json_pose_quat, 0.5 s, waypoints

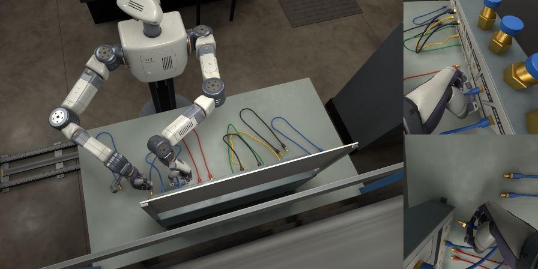R 661 -166 77, 42 81 -41, -3 -44 -90, 2, tips 18 34 106, 18 58 108, 7 45 63, -10 42 56, -22 42 51. L 702 -49 158, 57 -31 -76, 1 -93 38, 7, tips 17 -31 106, 18 -61 110, 7 -45 63, -10 -42 56, -22 -41 51. Base. Camera 982 -61 1350, -37 13 -92, 27 96 2
{"right": {"position": [0.661, -0.166, 0.077], "rotation": [0.513, -0.830, 0.126, -0.178], "gripper": 0.002, "thumb": [0.018, 0.034, 0.106], "index": [0.018, 0.058, 0.108], "middle": [0.007, 0.045, 0.063], "ring": [-0.010, 0.042, 0.056], "little": [-0.022, 0.042, 0.051]}, "left": {"position": [0.702, -0.049, 0.158], "rotation": [0.184, 0.937, 0.061, 0.292], "gripper": 0.007, "thumb": [0.017, -0.031, 0.106], "index": [0.018, -0.061, 0.110], "middle": [0.007, -0.045, 0.063], "ring": [-0.010, -0.042, 0.056], "little": [-0.022, -0.041, 0.051]}, "base": [0.000, 0.000, 0.000]}

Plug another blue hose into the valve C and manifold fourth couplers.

{"right": {"position": [0.684, -0.101, 0.053], "rotation": [0.515, -0.829, 0.129, -0.176], "gripper": 0.000, "thumb": [0.020, 0.055, 0.093], "index": [0.023, 0.037, 0.093], "ring": [-0.010, 0.042, 0.057], "little": [-0.021, 0.041, 0.052]}, "left": {"position": [0.652, 0.015, 0.111], "rotation": [0.290, 0.924, 0.079, 0.238], "gripper": 0.015, "thumb": [0.017, -0.026, 0.106], "index": [0.017, -0.068, 0.107], "middle": [0.006, -0.044, 0.073], "ring": [-0.010, -0.040, 0.064], "little": [-0.022, -0.040, 0.057]}, "base": [0.000, 0.001, 0.000]}
